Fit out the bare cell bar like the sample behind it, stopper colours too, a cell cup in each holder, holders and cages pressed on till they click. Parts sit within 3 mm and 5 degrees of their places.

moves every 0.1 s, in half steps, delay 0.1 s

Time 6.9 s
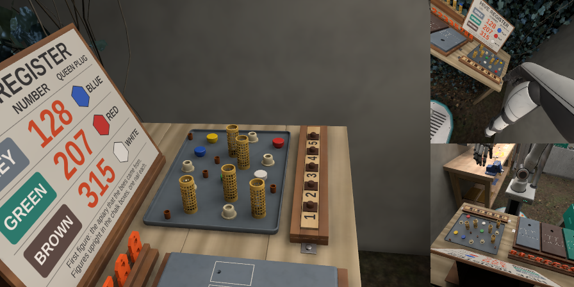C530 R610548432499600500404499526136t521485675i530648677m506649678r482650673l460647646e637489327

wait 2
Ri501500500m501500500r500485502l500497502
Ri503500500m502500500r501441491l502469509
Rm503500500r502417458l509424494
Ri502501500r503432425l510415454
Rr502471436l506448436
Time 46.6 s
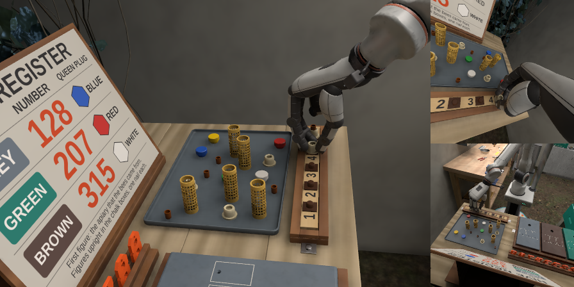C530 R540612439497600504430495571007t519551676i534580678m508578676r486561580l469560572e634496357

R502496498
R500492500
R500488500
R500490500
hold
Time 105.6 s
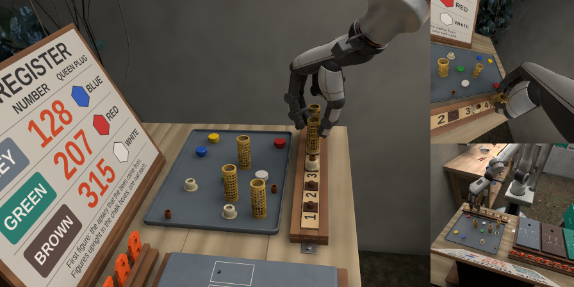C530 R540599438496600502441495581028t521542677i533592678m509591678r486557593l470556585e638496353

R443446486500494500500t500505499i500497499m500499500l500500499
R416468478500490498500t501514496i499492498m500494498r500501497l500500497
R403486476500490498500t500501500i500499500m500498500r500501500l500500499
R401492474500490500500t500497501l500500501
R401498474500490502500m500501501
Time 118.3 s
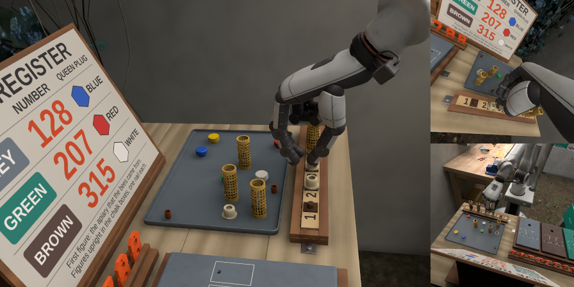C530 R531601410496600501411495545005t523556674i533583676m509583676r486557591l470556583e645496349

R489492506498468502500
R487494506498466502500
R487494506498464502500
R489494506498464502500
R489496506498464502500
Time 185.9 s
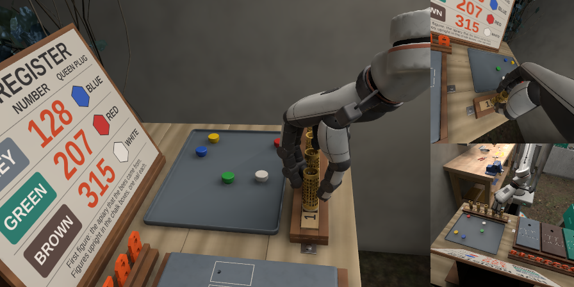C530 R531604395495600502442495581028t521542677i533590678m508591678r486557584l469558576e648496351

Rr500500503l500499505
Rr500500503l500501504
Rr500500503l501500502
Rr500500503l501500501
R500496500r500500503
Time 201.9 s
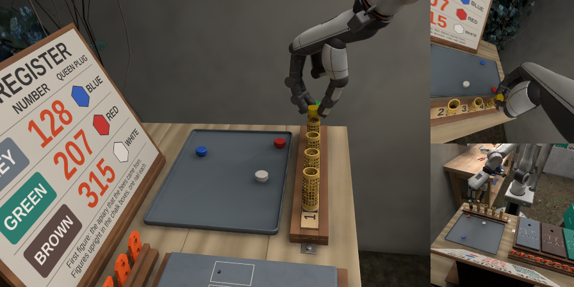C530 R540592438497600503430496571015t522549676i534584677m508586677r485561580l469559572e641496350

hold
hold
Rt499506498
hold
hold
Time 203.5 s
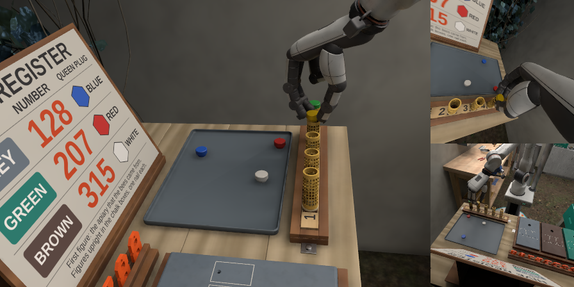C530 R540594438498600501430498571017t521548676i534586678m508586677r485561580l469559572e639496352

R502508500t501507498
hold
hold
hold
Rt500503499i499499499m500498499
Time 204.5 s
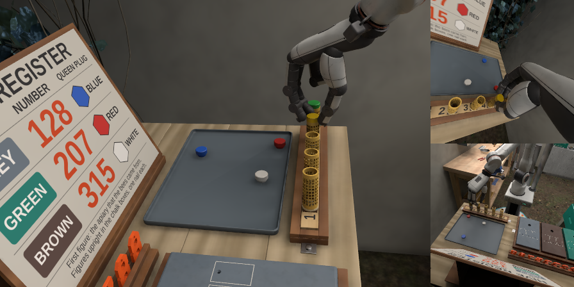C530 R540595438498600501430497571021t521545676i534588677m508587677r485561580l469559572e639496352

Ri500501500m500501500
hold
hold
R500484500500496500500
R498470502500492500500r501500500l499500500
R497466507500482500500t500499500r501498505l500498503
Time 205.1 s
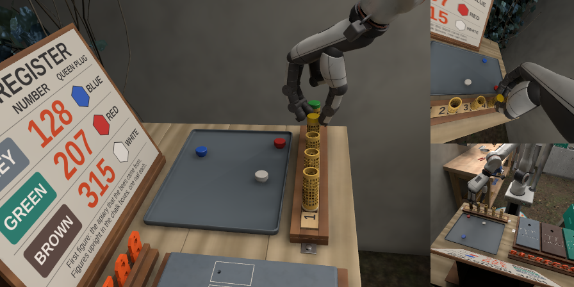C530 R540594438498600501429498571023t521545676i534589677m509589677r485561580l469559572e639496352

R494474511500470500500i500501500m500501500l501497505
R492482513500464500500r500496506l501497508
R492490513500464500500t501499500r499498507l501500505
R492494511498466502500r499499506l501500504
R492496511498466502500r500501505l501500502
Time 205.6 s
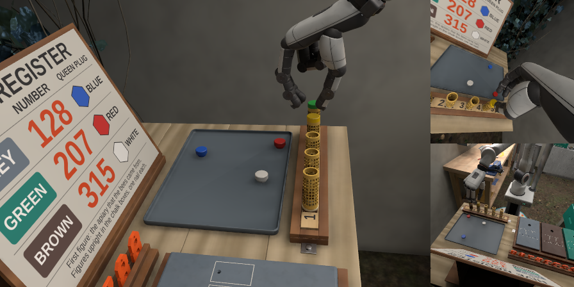C530 R538588441498600502413497549025t521544676i534590677m509590677r486557587l469556580e637496355

R492496511498466502500r500500503l500500502
R492498511498464502500r500500503l500500502
R492500513498464502500
R492500511498466500500l501499501
R494502511498466500500m500501501l501499501
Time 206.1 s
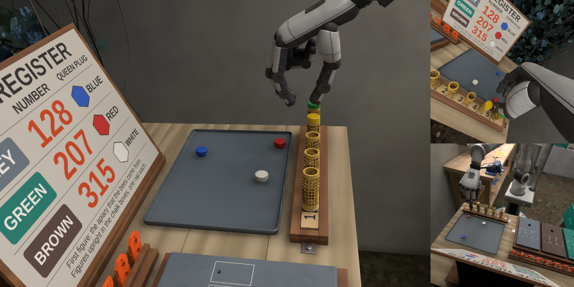C530 R535587444496600500402496517025t522543676i534590677m509590677r486557594l469556584e630497364

R494502511500466500500
R492502511500466500500
R492502511498466500500
R492504511498466500500
R492504511498466500500
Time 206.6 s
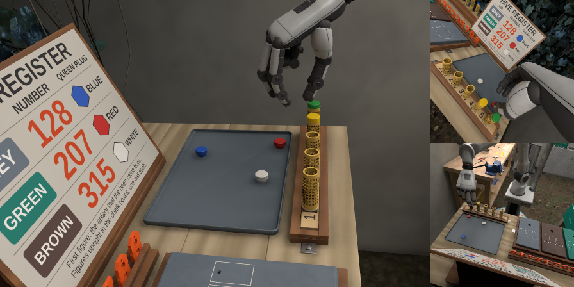C530 R532588447496600499401496484026t522543676i534590677m509591678r486557594l470555584e623500376

R491502509498466500500
R493504509500466500500
R491504509500464500500
R491504509498464498500
R492506511498466498500
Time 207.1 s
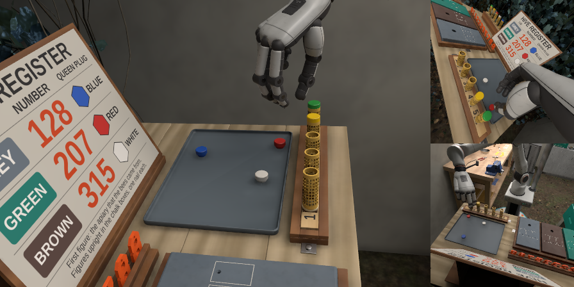C530 R530589450496600498412496452026t522543676i534590677m509591678r486557594l470555584e615506388

R492506511500466500500
R491506509500466500500
R491508507500466498500
R491512509500466498500
R491514509498466498500
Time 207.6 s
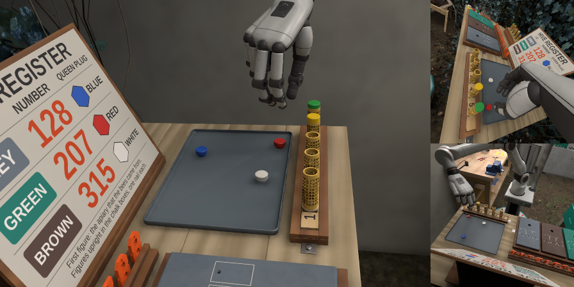C530 R527590453497600497433496426026t522543676i534590677m509591678r486557594l470555584e606516399

R491524509498466498500
R493532507500470498500
R496532503500482500500
R500526500
R502514498
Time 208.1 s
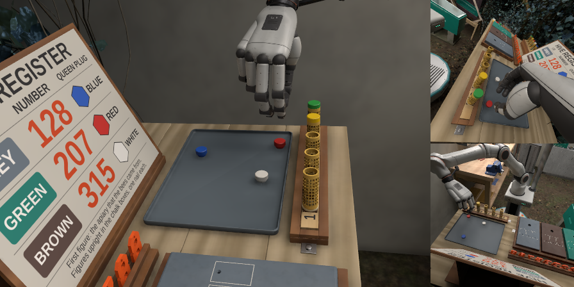C530 R525597455498600496456495411026t522543676i534590677m509591678r486557594l470555584e598528408

hold
R502498498502500500500
hold
hold
hold
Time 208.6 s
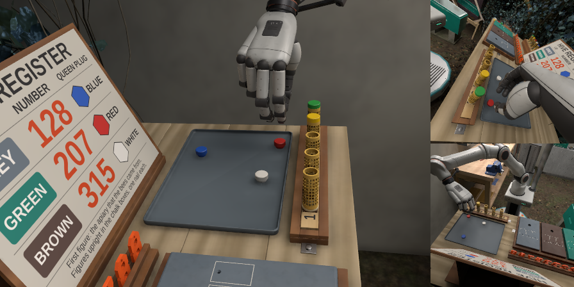C530 R525599455498600497456496410026t522543676i534590677m509591678r486557594l470555584e598528408

hold
hold
R501496496
hold
R502498498
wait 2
R502512498
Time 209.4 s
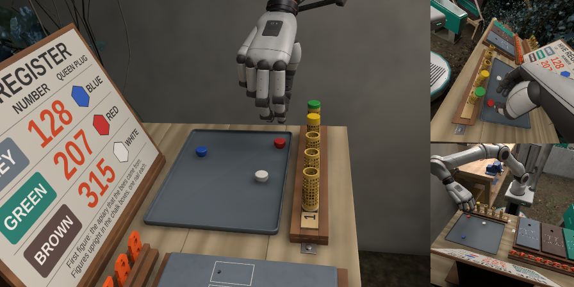C530 R525599455498600497456496410026t522543676i534590677m509591678r486557594l470555584e598528408

R501528496
R501544496
R501552496500500500500
R502552498
R502542498
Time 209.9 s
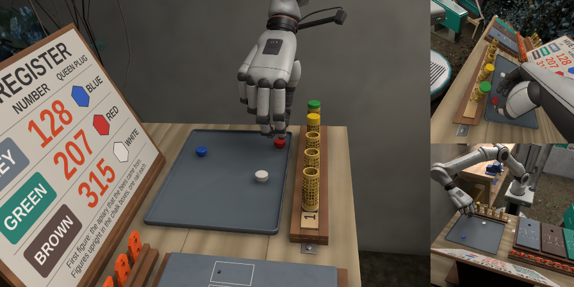C530 R525610455499600496456496411026t522543676i534590677m509591678r486557594l470555584e597529408

R502528498
R504518497
R502508500
hold
R502498498
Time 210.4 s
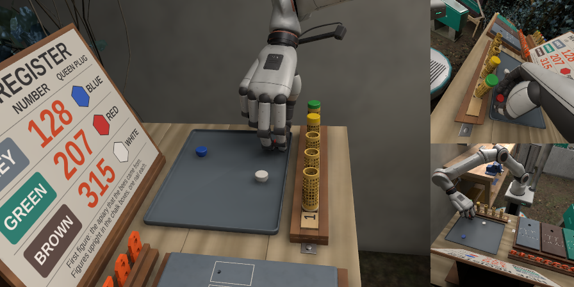C530 R525616455498600496455496411026t522543676i534590677m509591678r486557594l470555584e596531409

Rt500502501i500499501m500497500
Rt500504501i500497501m500494500
Rt500505500i500496500
Rt500504499m500498499
Rt500508498i499496499m500497498r500501498l500501498
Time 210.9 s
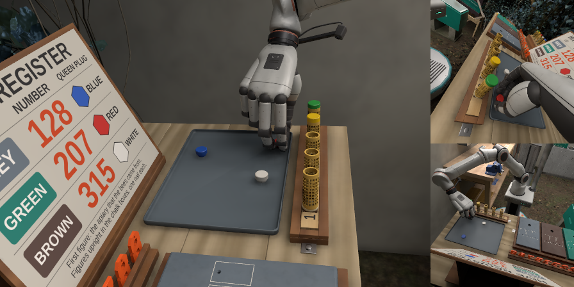C530 R525616455498600497456496411019t522546677i534587678m509586679r486557594l470555584e597530409

Rt500509497i499496499m500495498r500500496l501501496
Rt500507498i499497499m500496498r500500496
Rt500508498m500495498r500500496l501501496
Rr500500496l501501497
Rr500500496l501501497
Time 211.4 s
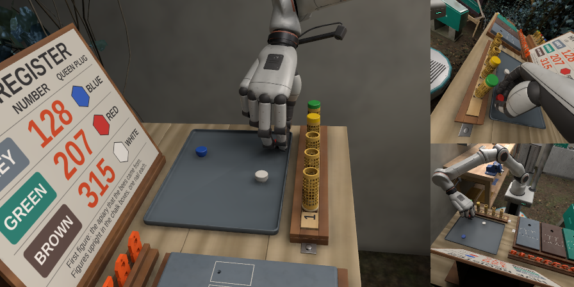C530 R525616455498600496456496411017t522548676i533585678m509586678r486557589l470557579e596530409

Ri500497499r500501496l500501497
R502496498r500501496l500501497
R502482498t500509497r500501496l500501497
R502464498500502500500i499497499m500495498r499501496l500501497
R503442495500508500500
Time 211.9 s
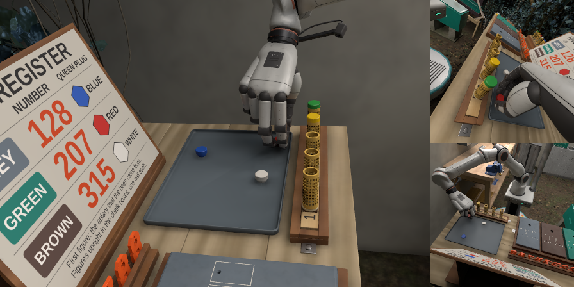C530 R525614455498600496455496411016t522548676i534585678m509586678r486558582l470558574e597530409

R504428489500516500500i499496499r499502498
R508426483498526500500m500494498
R509440478498532500500t500510498r500502499
R511454476500536500500r500502499
R511462476500536500500t500511497
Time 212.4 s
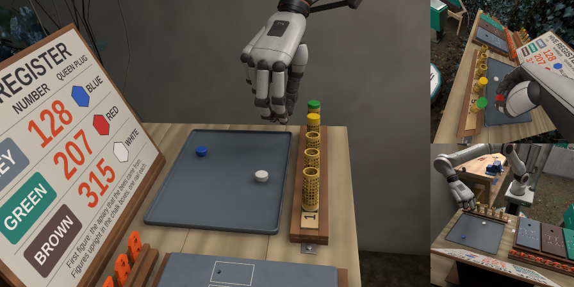C530 R526598451498600496437495422016t522548676i533585678m509586678r486560580l469559573e603520402

R511470478500536500500
R511476478500536500500
R511478476500536502500
R511478476500536502500
R511480476502536500500
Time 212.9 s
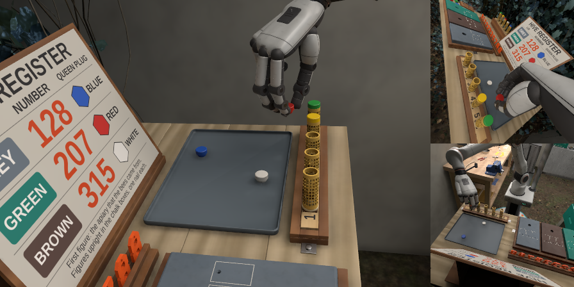C530 R529591445497600496414496449016t522548676i534585678m509586678r486561580l469559573e613507389

R511484476502536500500
R509484476502534502500
R511484476500534502500
R511486476500536500500
R509488476502536500500
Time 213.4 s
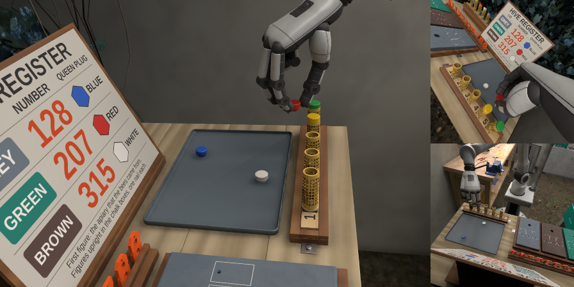C530 R531587439496600497402496480016t522548676i534585678m509586678r486561580l469559573e623500374

R509488476502534500500
R509488476502534500500
R509488478502536500500
R509490476502534500500
R509492476502534500500
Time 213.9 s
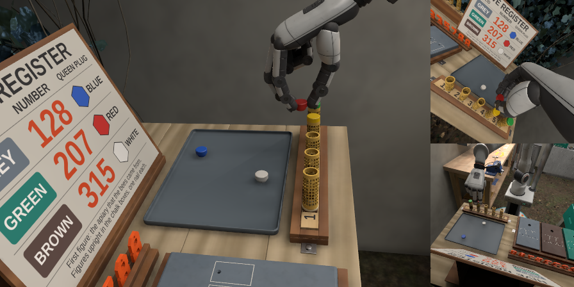C530 R533585433496600499401497515016t522548676i534585678m509586678r486561580l469559573e632496360

R509494476502534500500
R509494476500536500500
R509496476500536500500t499510497m499493497
R507500477502534498500
R507504477502534498500
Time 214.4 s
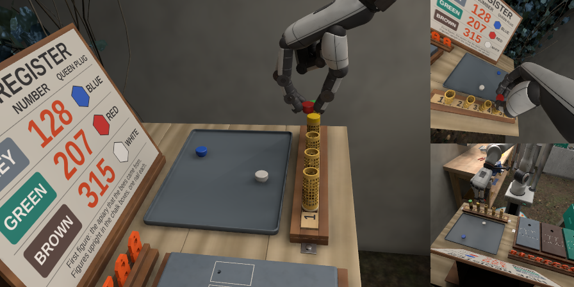C530 R536584427497600500412497547016t522548676i534585678m508586678r486561580l469559573e642496350

R507518479500532500500
R508530483500528500500
R502534490500516498500
R499528496
R502516500
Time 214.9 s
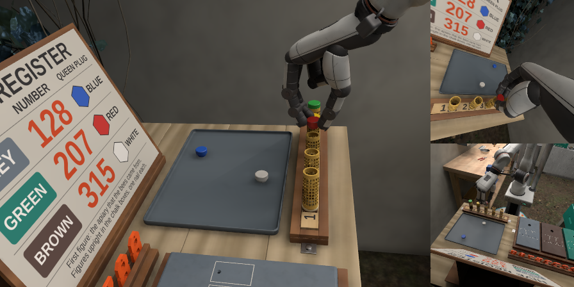C530 R537591423498600501425498566016t522548676i534585678m508586678r486561580l469559573e646496347

R502504500502500500500
hold
R500500500500500500500
hold
hold
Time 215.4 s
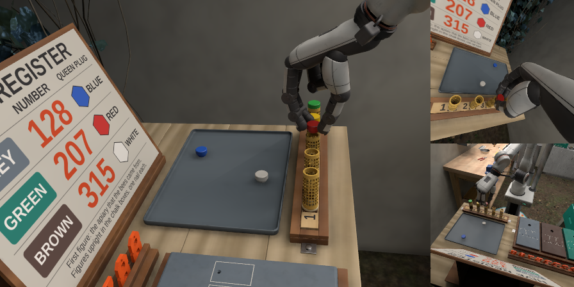C530 R537592423498600501425497566016t522548676i534585678m508586678r486561580l469559573e646496347

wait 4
R500500502
hold
hold
hold
R500504498500500502500
R500510498
R500512498
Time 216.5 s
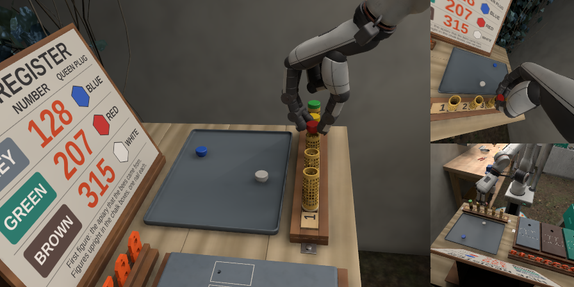C530 R537592424497600501425497566016t522548676i534585678m508586678r486561580l469559573e646496347

R500510498
R502510500
R502508500
hold
hold
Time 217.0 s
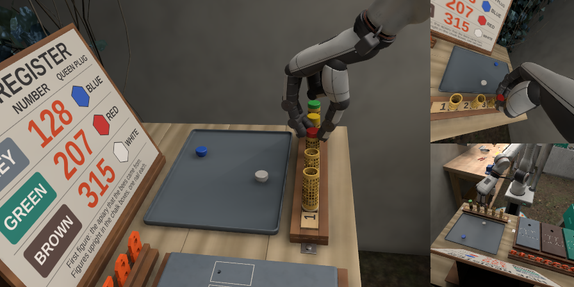C530 R537596423497600501425497566016t522548676i533585678m508586678r486561580l469559573e645496348

Rt499507498m500495498
Rt500502499i500499499m500498499
Rt500499500i500501500m500501500
Rt500499500i500502500
Rt500499500i500502500m500502500
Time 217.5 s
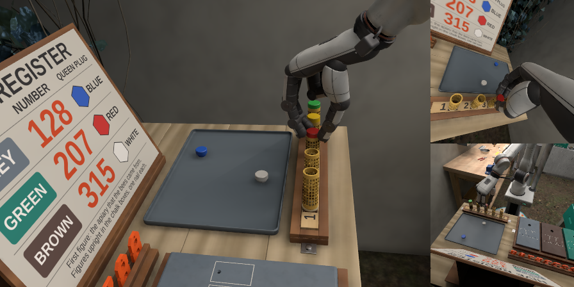C530 R537596423497600501425497566018t521546676i534585677m508586678r486561580l469559573e645496348

Rt500498500i500503500m500503500
Rt500498500
Rt500498500r500499502l500499502
Rr500500505l500498505
Rt500499500i500501500m501500500r500498505l500498504
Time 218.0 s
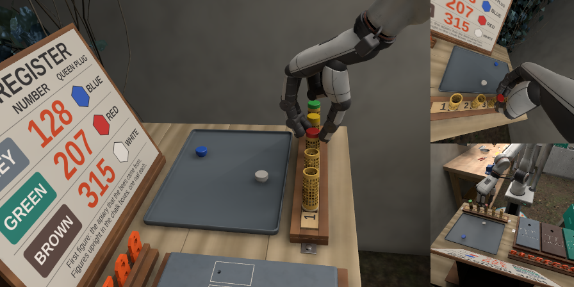C530 R537596423497600501425497566024t521544676i534589678m508590678r486561580l469559573e645496348

Rr500497509l501498507
Rl501499506
Rr500499507l501499506
R500496500r500500503
R500484500r500500502
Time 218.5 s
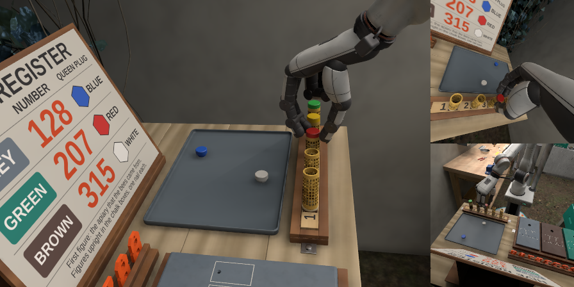C530 R537596423497600501425497566025t521543676i534590678m509590678r486557592l469556583e645496348

R494472501
R470466502
R442472503
R417494502
R411518503
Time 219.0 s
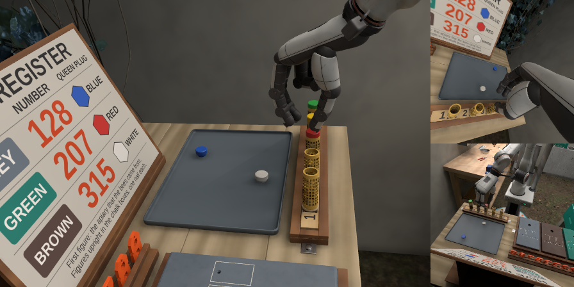C530 R530589424497600501425497566025t521543676i534590678m509590678r486557593l470555584e642496350

R423536501
R445544500
R474540500
R494528501
R504514499
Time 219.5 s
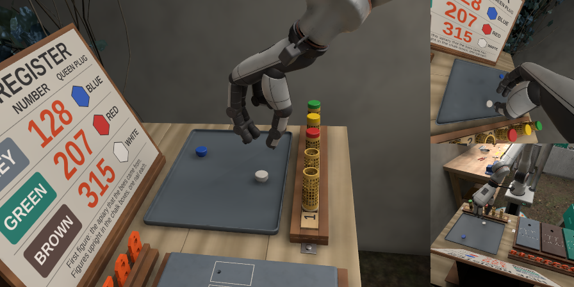C530 R513598424498600501425498566025t521543676i534590678m509590678r486557593l470555584e626497359

R504504499
hold
hold
hold
R502514500
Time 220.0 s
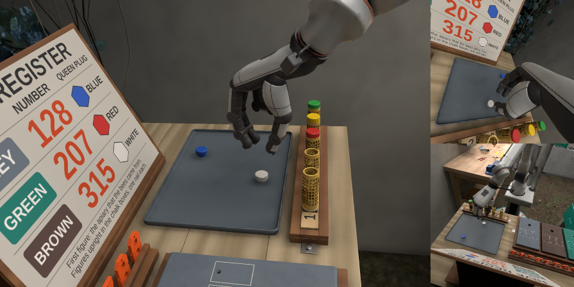C530 R513600424497600501425497566025t521543676i534590678m509590678r486557593l470555584e626497359

R502530500502500500500
R500546500
R500554500
R502554500
R502542500
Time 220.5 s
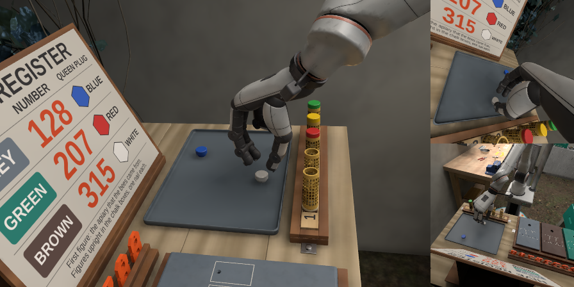C530 R513611424498600502425497566025t521543676i534590678m509590678r486557593l470555584e622498362

R502532500
R502520500
R502508500
hold
hold
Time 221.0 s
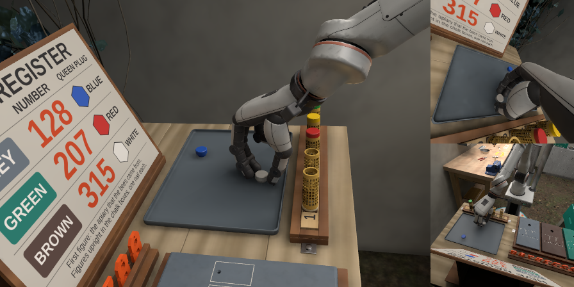C530 R513617424497600502425496566025t521543676i534590678m509590678r486557593l470555584e619498363

Rt500502500i500499500m500497500
Rt500504500i500497500m500495500
Rt500504500
Rt500503500i500497500
Ri500501500
Rt501506498i499499499m500497498r500500498l501500498
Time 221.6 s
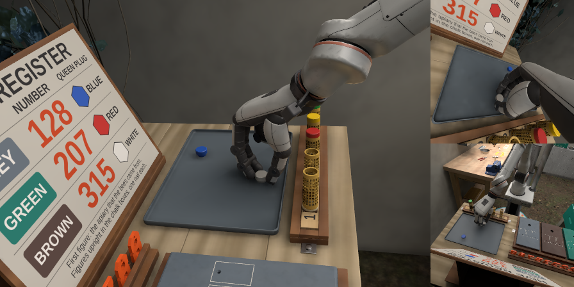C530 R513617424497600502425496566019t521546677i534587678m509586678r486557593l470555584e619498363

Rt501511497i499497499m499495498r500500496l501501496
Rt501511497i499495499m499494498r500500496
Rr500500496l501501496
Rm500493498r500500496l501501497
Rt500506498i500497499m500495498r500501496l501501497
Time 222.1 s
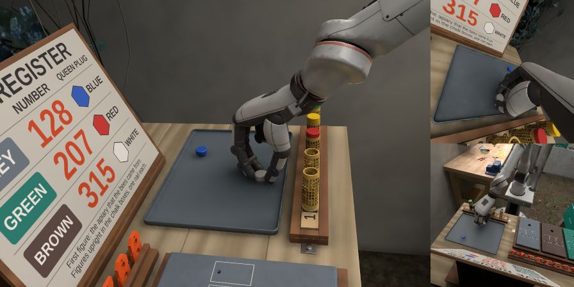C530 R513617424497600502425496566017t522548676i533587677m508585678r486557588l470557579e619498363

Rr500501496l500501497
Rr500501496l500501497
R502496500t499507498r500501496l500501497
R502482500
R502464500r499501497l500501498
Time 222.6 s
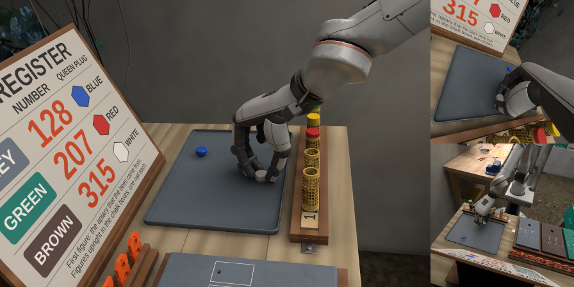C530 R513617424497600502425496566017t521547676i534586677m508585678r486559582l470558574e619498363

R508438497500502500500
R517420489t500508498r499502498
R533416475500502500500l500500499
R551420462500504500500t500510498m500495498r500502499
R566426454500506498500t500511497i499496499m500494498
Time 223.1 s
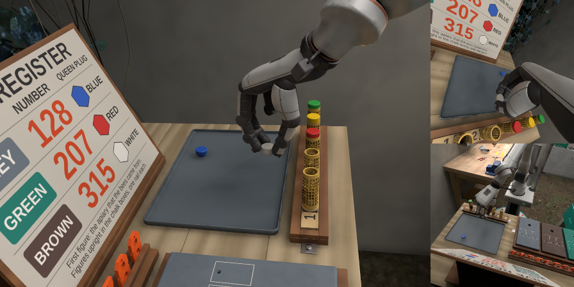C530 R518598421497600503427496568017t521547676i534586677m508585678r486560579l469559572e630496357

R570438451498506498500
R564468454498506498500
R553496462m500493497
R529518479497502496500
R509526493
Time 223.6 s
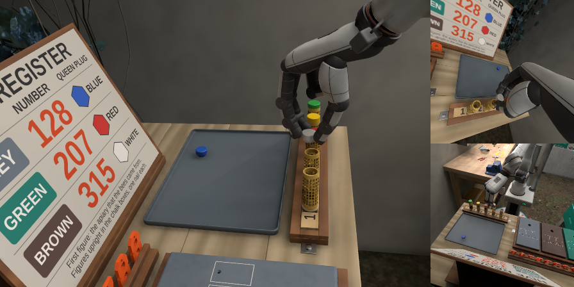C530 R534589409496600503430495571016t521548676i533586677m509585678r486561579l469559572e652497346

R500520498
R500506500
hold
hold
hold
R500504500
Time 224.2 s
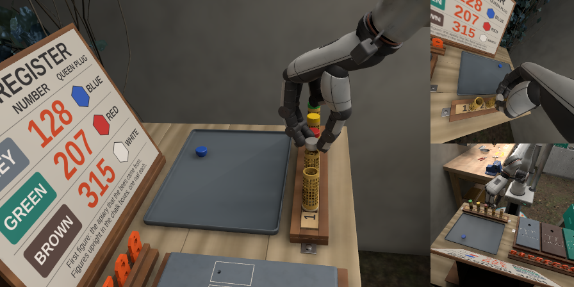C530 R534592409497600502430497571016t521548676i533586677m509585678r486561579l469559572e651497347

R500510502
R500514502
R502512500
R502510500
R500506500
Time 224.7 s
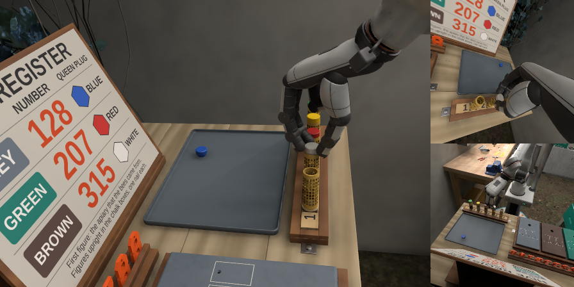C530 R534595409497600502430497571016t521548676i533586677m509585678r486561579l469559572e650497347

R500504500
hold
hold
Rt500508498i500497499m500495498
Rt500503500i500499500m500498500
Rt500499500i500501500m500501500
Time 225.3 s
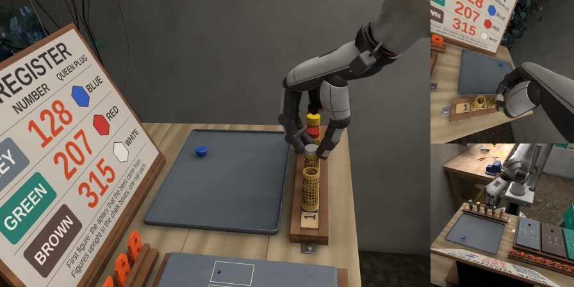C530 R534596409497600502430497571017t521548676i534586677m509585678r486561579l469559572e650496347

Rt500499500i500502500
Rt500498500i500502500m500502500
Ri500502500m500502500
hold
Rt500499500i499500500m500502500r500499501l500499501
Rt500498500i500500501m500502500r500498506l501498505
Rr500498505
